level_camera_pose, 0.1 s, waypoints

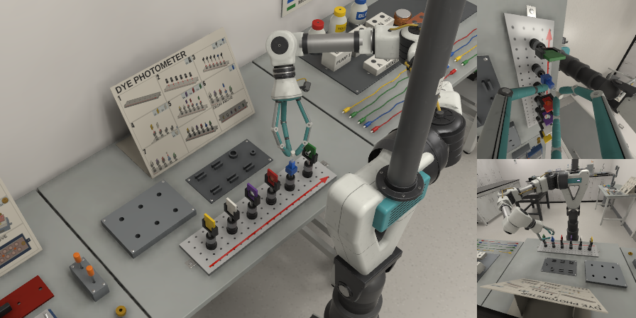R 142 1247 1139, 11 78 -61, 17 -62 -76, 22, tips 0 -27 199, 11 6 199, -11 6 199. Base. Camera 1406, 0 75 67, 100 0 0
R536812535511578439517438424022t500500500i500500500m500500500 B500500500

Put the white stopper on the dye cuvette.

R536813535510578439518438424019i498499499m502499499 B500501500
